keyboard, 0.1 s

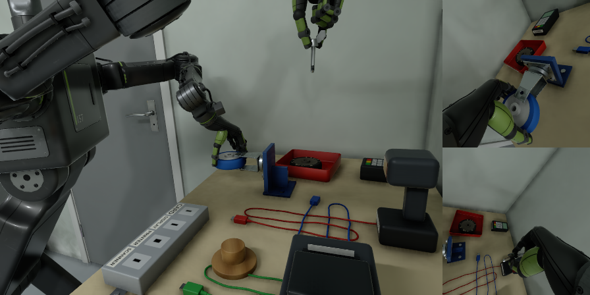R 186 -34 585, 0 100 0, 91 0 42, 4, tips 15 33 124, 16 59 126, 7 45 62, -10 43 56, -22 42 51. L 6 265 795, -1 100 0, -82 -1 -57, 94, tips 15 10 123, 21 -100 126, 4 -99 126, -13 -96 122, -28 -97 106. Base. Camera 351, -2 28 96, 100 8 0

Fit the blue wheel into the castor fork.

R> x4 L> x15
